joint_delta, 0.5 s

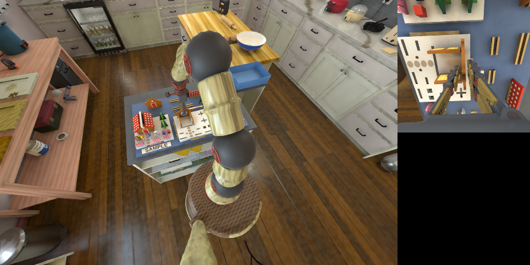R joints 15 13 28 94 0 44 96, 567 -139 107, 0 0 -100, 94 -35 0, 20. Torso joints 221. Base. Camera 30 149 836, 39 -31 -87, -62 -79 0

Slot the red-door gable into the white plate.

R491478465482500574512503 B500500500
